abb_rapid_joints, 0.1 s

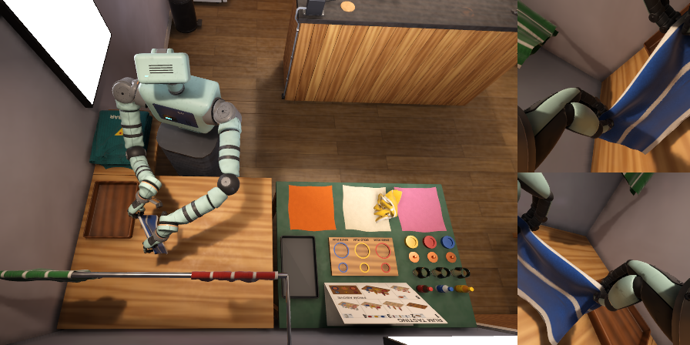R joints 46 -1 -29 92 34 -146 133, 529 -52 200, 19 0 -98, 70 -70 13, 1, tips 13 34 103, 17 48 105, 3 48 104. L joints 82 39 -81 70 85 -40 20, 644 65 198, 19 0 -98, -70 70 -14, 1, tips 14 -36 102, 19 -49 105, 3 -50 104. Torso joints 315. Base. Camera 684 498 1495, -37 -6 -93, -26 96 4
T_ROB_R: MoveAbsJ [45.6,-1.3,-29.3,91.9,34.0,-145.7,133.1], vmax, fine, tool0;
T_ROB_R: g_MoveTo 0.9;
T_ROB_R: Set_thumb [13.5,34.4,103.1];
T_ROB_R: Set_index [16.7,48.1,104.7];
T_ROB_R: Set_middle [2.9,47.7,104.3];
T_ROB_L: MoveAbsJ [82.0,38.8,-81.1,70.4,84.7,-39.6,20.1], vmax, fine, tool0;
T_ROB_L: g_MoveTo 1.1;
T_ROB_L: Set_thumb [14.0,-36.0,102.4];
T_ROB_L: Set_index [18.5,-49.0,104.9];
T_ROB_L: Set_middle [3.2,-50.4,104.4];
Set_torso [314.7];
Set_base [0.0,0.0,0.0];

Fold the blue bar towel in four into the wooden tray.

T_ROB_R: MoveAbsJ [45.2,-1.4,-29.2,92.6,34.0,-146.1,133.2], vmax, fine, tool0;
T_ROB_R: g_MoveTo 0.0;
T_ROB_R: Set_thumb [14.8,44.9,99.1];
T_ROB_R: Set_index [16.6,38.4,100.8];
T_ROB_R: Set_middle [3.3,44.0,102.6];
T_ROB_L: MoveAbsJ [82.1,39.0,-81.2,71.0,84.2,-39.6,20.8], vmax, fine, tool0;
T_ROB_L: g_MoveTo 0.5;
T_ROB_L: Set_thumb [14.3,-45.9,98.3];
T_ROB_L: Set_index [17.5,-39.3,101.0];
T_ROB_L: Set_middle [3.5,-47.5,103.4];
Set_base [-2.3,0.0,-4.1];
